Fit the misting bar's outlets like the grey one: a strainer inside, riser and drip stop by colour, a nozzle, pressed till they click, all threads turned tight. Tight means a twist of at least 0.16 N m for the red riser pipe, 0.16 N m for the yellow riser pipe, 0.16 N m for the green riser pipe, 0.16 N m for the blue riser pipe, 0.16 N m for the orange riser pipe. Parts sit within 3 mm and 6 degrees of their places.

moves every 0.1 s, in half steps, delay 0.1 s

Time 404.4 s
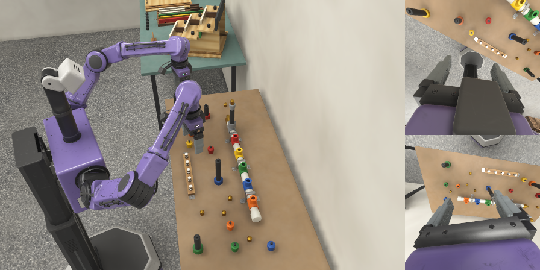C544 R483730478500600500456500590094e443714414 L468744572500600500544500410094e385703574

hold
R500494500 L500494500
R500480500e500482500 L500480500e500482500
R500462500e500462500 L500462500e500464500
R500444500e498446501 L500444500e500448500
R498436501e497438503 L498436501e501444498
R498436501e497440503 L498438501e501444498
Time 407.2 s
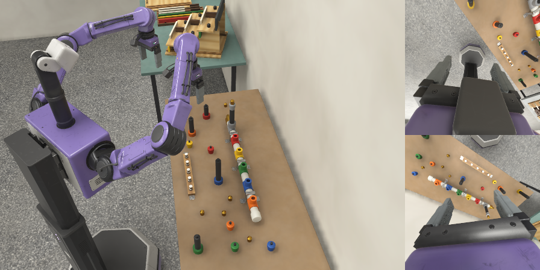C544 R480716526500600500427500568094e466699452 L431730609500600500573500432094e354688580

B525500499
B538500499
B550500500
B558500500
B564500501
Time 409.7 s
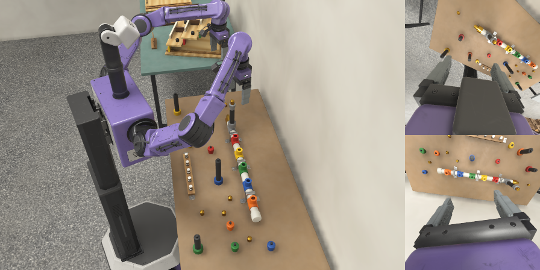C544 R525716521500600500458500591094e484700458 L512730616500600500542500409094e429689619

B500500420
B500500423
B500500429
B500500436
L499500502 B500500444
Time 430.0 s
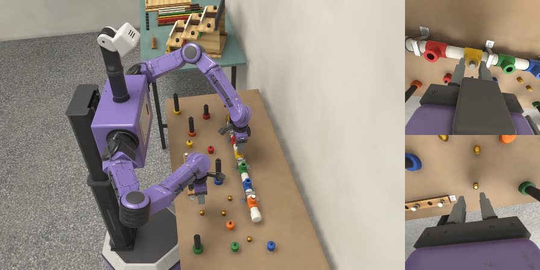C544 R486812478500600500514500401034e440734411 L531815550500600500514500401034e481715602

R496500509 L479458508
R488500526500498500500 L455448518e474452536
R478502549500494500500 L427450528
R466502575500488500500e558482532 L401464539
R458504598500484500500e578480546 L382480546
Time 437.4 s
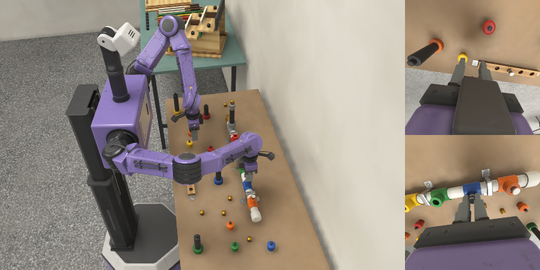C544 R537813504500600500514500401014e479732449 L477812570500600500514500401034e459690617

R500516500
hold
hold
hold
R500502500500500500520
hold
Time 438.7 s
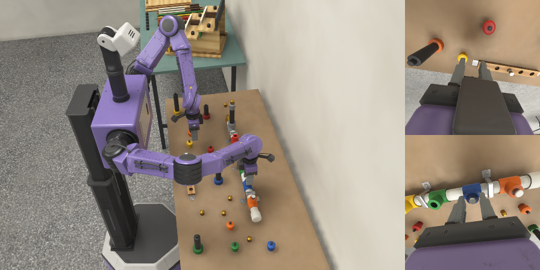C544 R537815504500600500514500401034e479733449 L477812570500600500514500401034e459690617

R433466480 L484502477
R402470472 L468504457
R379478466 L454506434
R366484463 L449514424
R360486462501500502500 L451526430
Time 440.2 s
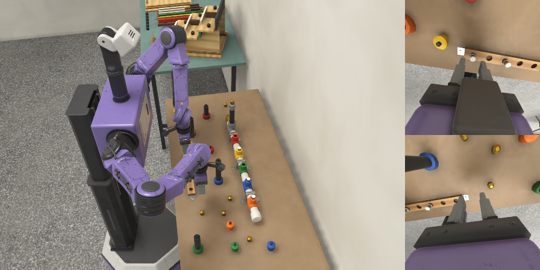C544 R486812490500600500514500401034e452731418 L467820555500600500514500401034e461690593

hold
hold
L500510500
L502522499e511514480
L502536499
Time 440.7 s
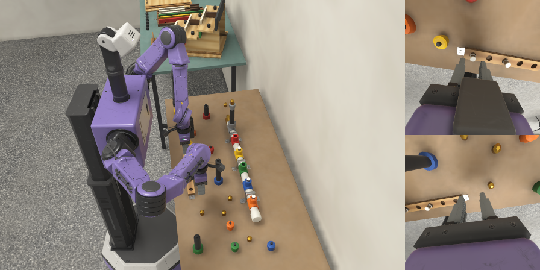C544 R486812490500600500514500401034e452731418 L467820555500600500514500401034e461690593

L502540499
L502536499
L500528500
hold
hold
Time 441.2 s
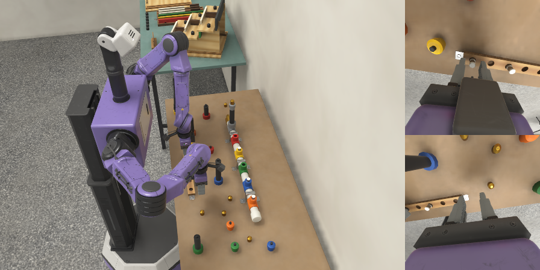C544 R486813490500600500514500401034e452731418 L467827555500600500514500401034e464694585

hold
hold
L500500500500500500477
hold
hold
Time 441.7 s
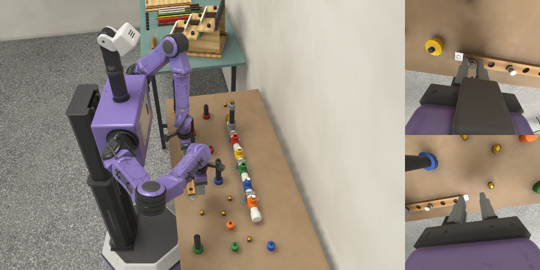C544 R486812490500600500514500401034e452731418 L467828555500600500514500401014e464694584

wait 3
L500484500
L500466500
L507440502
L519424508e490474602
L550422518e497486621
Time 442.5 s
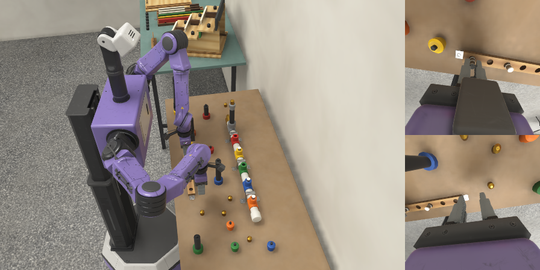C544 R486813490500600500514500401034e452731418 L468824555500600500514500401014e463692589

L584428528e503502623
L613444538e513518610
L629458543e518528590
L636466545e519534572
L636470545e521536557
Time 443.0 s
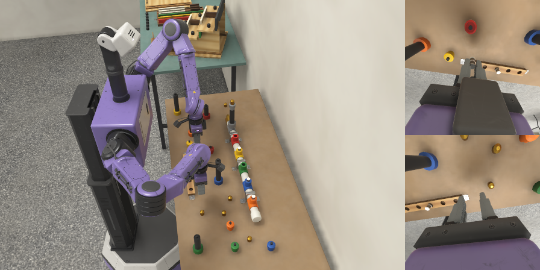C544 R486812490500600500514500401034e452731418 L484810560500600499514499401014e463692612

L638470544e522538546
L636470545e523538533
L634470545e525538524
L627474543e526538514
L607486536e526536506
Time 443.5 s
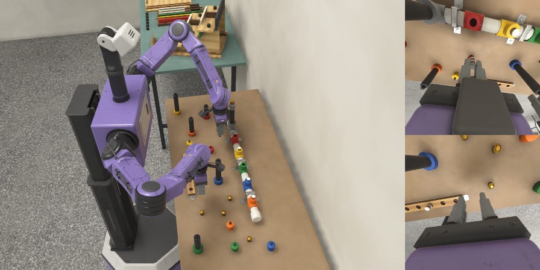C544 R486812490500600500514500401034e452731418 L511804569499600500514500401014e468700622

L584502528e526534497
L552516515e521528494
L525524508
L509524502
L502518499
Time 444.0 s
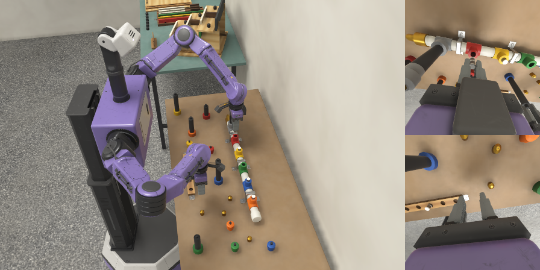C544 R486813490500600500514500401034e452731418 L527804574499600500514500401014e473707622

hold
hold
L498502501
hold
hold
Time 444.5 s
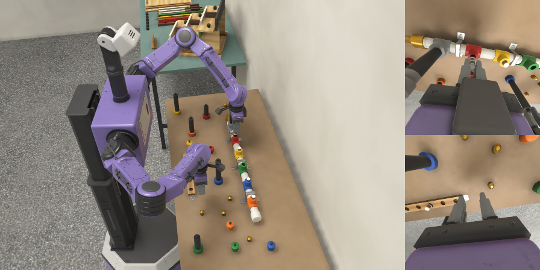C544 R486812490500600500514500401034e452731418 L528806574500600500514500401014e474708622

hold
L499502498
L499506498
L499510496
L499514498
L499514498
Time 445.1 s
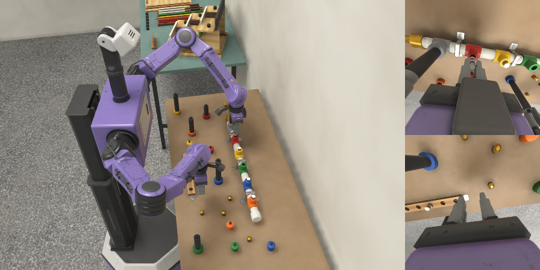C544 R486812490500600500514500401034e452731418 L527808574500600500514500401014e474708621

L500514500
L500514500
L500514500
L500516500
L500516500
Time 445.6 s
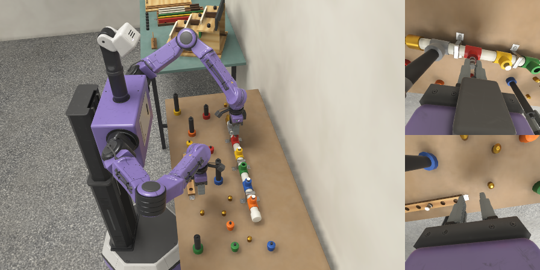C544 R486812490500600500514500401034e452731418 L527811574500600500514500401014e475709621

L500516500
L500514500
L500514500
L500514500
L500512500
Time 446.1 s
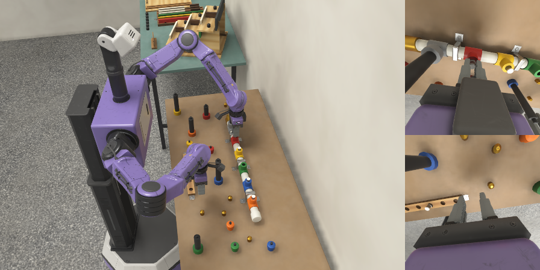C544 R486812490500600500514500401034e452731418 L527814574500600500514500401014e476710620

hold
hold
L498502501
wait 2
L498502501500500500520
hold
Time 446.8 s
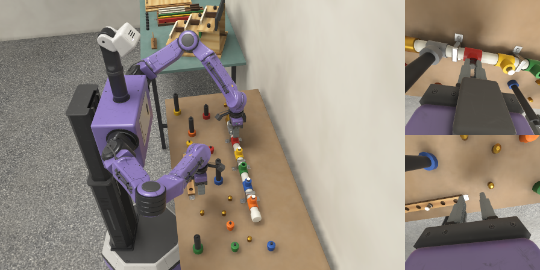C544 R486812490500600500514500401034e452731418 L527815574500600500514500401014e476711620

hold
hold
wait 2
L500496500
L500482500
L500462500e488486511
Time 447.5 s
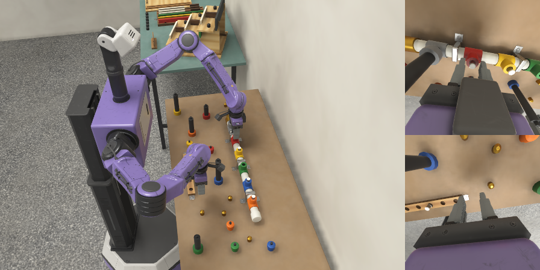C544 R486812490500600500514500401034e452731418 L527815574500600500514500401034e476711620

L500432500e479474516
R499500502 L500408500e472464518
R492500517 L500384500e463454516
R485500537 L500370500e458450513
R474500565 L500360500e456450512
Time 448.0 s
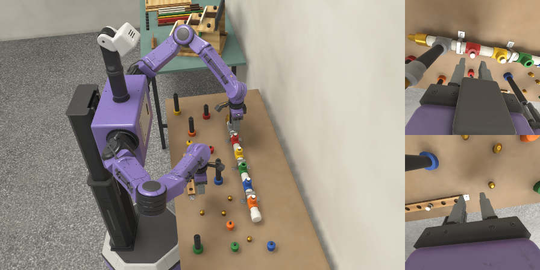C544 R486813491500600500514500401034e452731419 L527799574500600500514500401034e472705622

R466502590 L496360507501500502514e456452512
R455502613 L484370527e446456524
R451504627 L470388549e439462543
R446504634 L452432579e431476568
R446506634 L438478601e428492587
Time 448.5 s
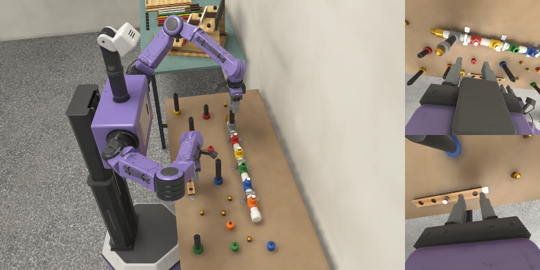C544 R478813510500600499514499401034e466728431 L525773578500600500514500401048e462696627

R454516616 L431518613e426510598
R466528590 L429540616e425522600
R479536553 L429548616e425534598
R490534525 L429552614e420544598
R496524507 L427552614e416560599
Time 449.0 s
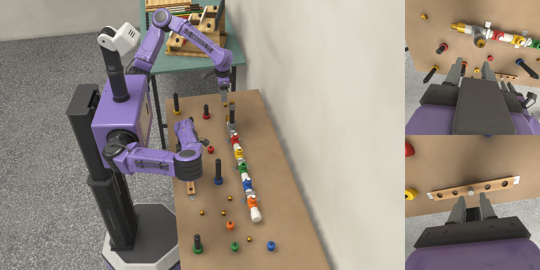C544 R471817530500600499514499401034e480731452 L511776601500600499514499401048e447697645

L426552612e414592605
L432550603e419620602
L441550590e428658597
L448552578e437708585
L454570570e443752560
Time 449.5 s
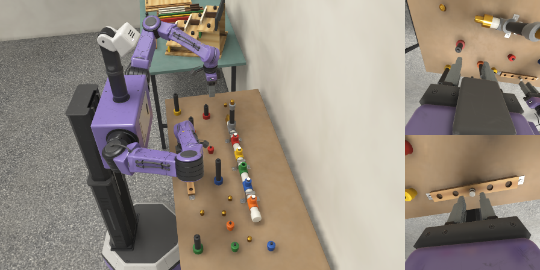C544 R470820530500600500514500401034e481733453 L498785622500600499514499401048e430716666

L459588565e445742527
L470598549e453674502
L478592533e458588497
L488572518e476534496
L494550508e487508499
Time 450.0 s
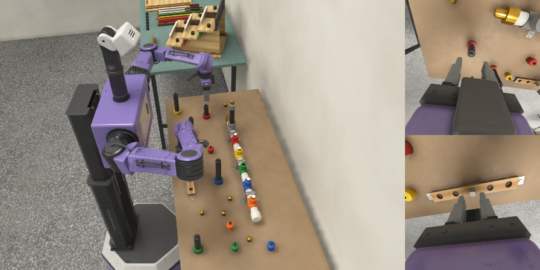C544 R470820530500600500514500401034e481733453 L492802633500600499514499401048e419757673

L499528502e492498502
hold
hold
hold
hold
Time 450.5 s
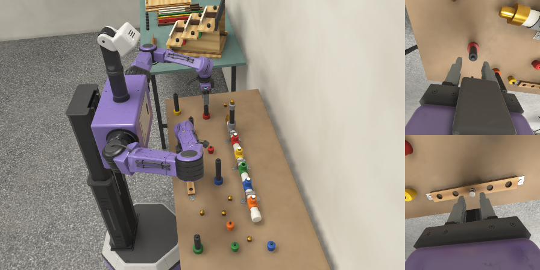C544 R470820530500600500514500401034e481733453 L491807633500600500514500401048e418757673

R500512500
R499524502
R499536502
R498542501
R500536500
R500528500
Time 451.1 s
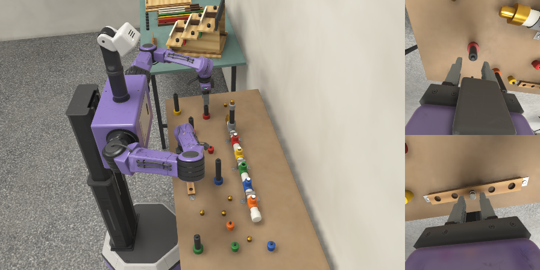C544 R470824530500600500514500401034e482736454 L491807633500600500514500401048e418757673

R500516500
hold
hold
hold
R500500500500500500477
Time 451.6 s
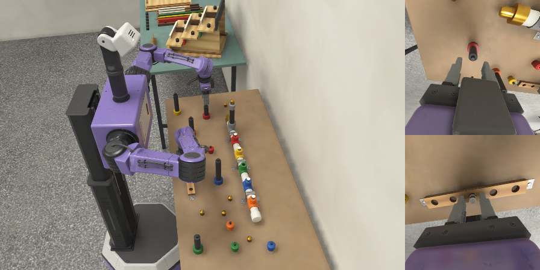C544 R470828530500600500514500401034e482738455 L491807633500600500514500401048e418757673

hold
R500500500
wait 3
R500484500
R500466500
R500440500
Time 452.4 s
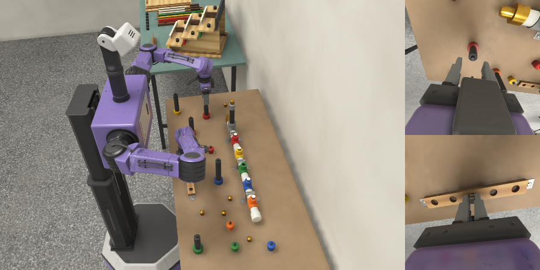C544 R470828530500600500514500401014e482738455 L491807633500600500514500401048e418757673

R499420498
R502396499
R508378498
R531374498
R557382497
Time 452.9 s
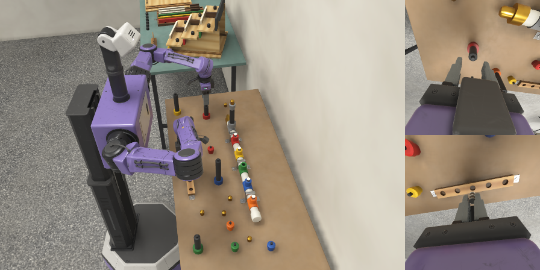C544 R471811530500600500514500401014e479729452 L491807633500600500514500401048e418757673

R590408495
R616436494
R635462494
R645478493
R647488492
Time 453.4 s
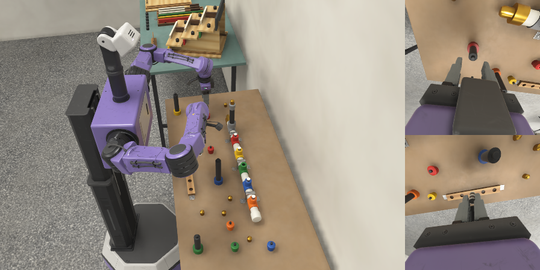C544 R488793530499600500514500401014e475721449 L491807633500600500514500401048e418757673

R646492490
R646494490
R644500491
R634522492
R616544494
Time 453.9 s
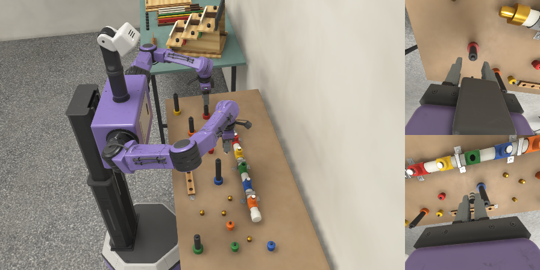C544 R517791528499600500514500401014e478722456 L491807633500600500514500401048e418757673

R583566495
R551572497
R524564498
R508550500
R500534500
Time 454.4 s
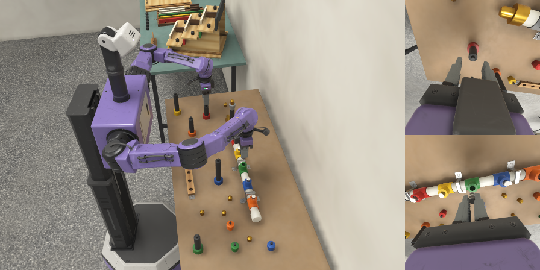C544 R534802527499600500514500401014e483729463 L491807633500600500514500401048e418757673

R500522500
R500512500
hold
hold
hold
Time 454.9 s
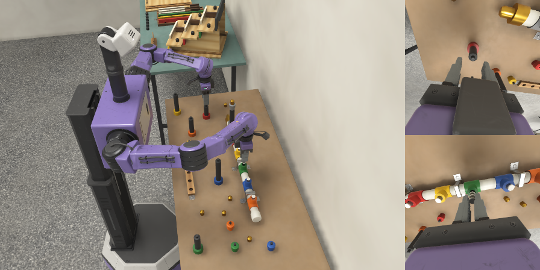C544 R534807527500600500514500401014e483732463 L491807633500600500514500401048e418757673

hold
R500504500
R499508498
R499514498
R499514498
R500516500
R500514500
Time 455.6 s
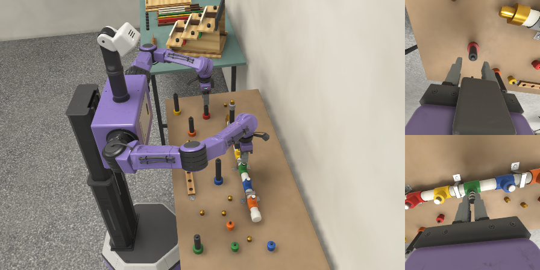C544 R534808527500600500514500401014e484733463 L491807633500600500514500401048e418757673

R500514500
R500514500
R500514500
R500514500
R500514500
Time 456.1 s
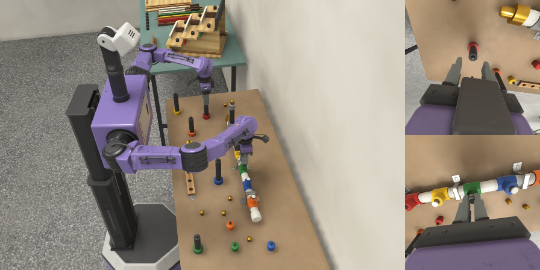C544 R534811527500600500514500401014e484734464 L491807633500600500514500401048e418757673

R500516500
R500516500
R500514500
R500510500
hold
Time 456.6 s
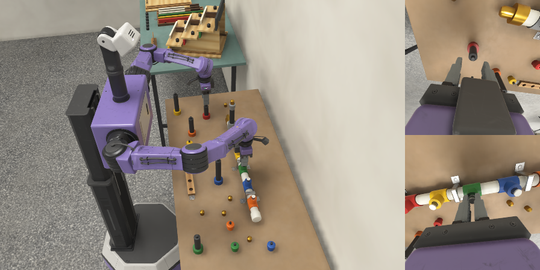C544 R534814527500600500514500401014e484736464 L491807633500600500514500401048e418757673

hold
hold
R500502500500500500520
hold
hold
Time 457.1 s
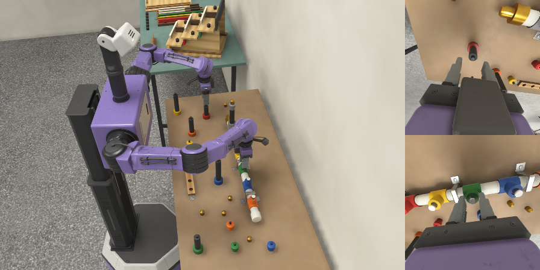C544 R534815527500600500514500401034e484736464 L491807633500600500514500401048e418757673

hold
R491492498500500500514
R480480495
R464460489
R446442483
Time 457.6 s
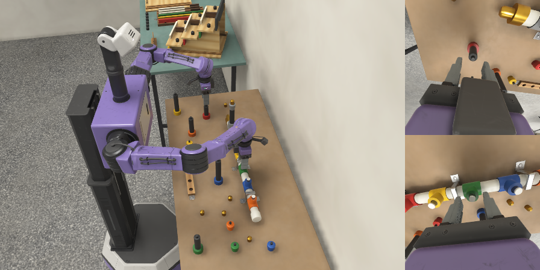C544 R533814527500600500514500401048e484736463 L491807633500600500514500401048e418757673

R430424477
R417410474
R408402473
R406400471
R410416474
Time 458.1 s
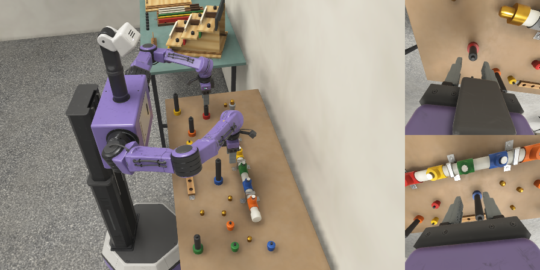C544 R518798522501600500514500401048e478726452 L491807633500600500514500401048e418757673

R424442477
R444474484
R468502490
R486514495
R496514499
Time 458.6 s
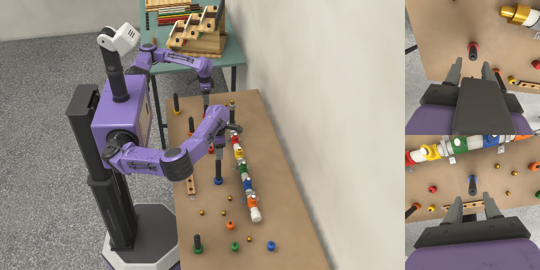C544 R505789519500600500514500401048e472720443 L491807633500600500514500401048e418757673

hold
hold
hold
hold
R500518500
R500536500
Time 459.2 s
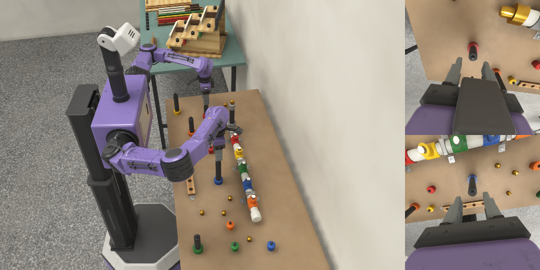C544 R505791519500600500514500401048e472720443 L491807633500600500514500401048e418757673

R499558498
R500566500
R500562500
R500548500
R500528500
